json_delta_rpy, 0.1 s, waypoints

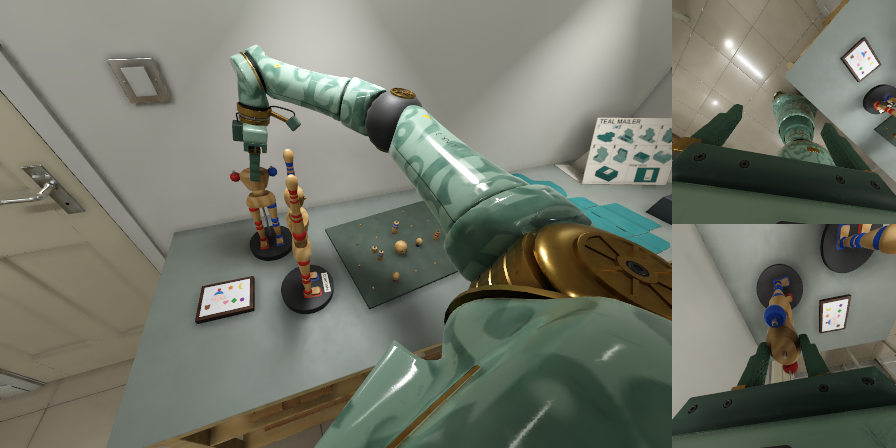R 636 -283 266, 11 20 -97, -87 49 0, 42. L 417 200 381, 0 0 -100, 0 -100 0, 110. Base. Head -46 42. Camera 135 -60 553, 52 -53 -67, -72 -70 0

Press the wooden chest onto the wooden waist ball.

{"right": {"position": {"x": 1.3, "y": 1.1, "z": -8.8}, "rotation": {"roll": 0.7, "pitch": 0.0, "yaw": 0.1}, "grip": 0.29}, "left": {"position": {"x": -0.1, "y": 0.0, "z": -0.2}, "rotation": {"roll": -0.1, "pitch": -0.1, "yaw": 0.0}}, "base": {"forward": -0.2, "left": -0.3, "turn_left": 0.0}, "head": {"pan": 0.4, "tilt": 0.1}}
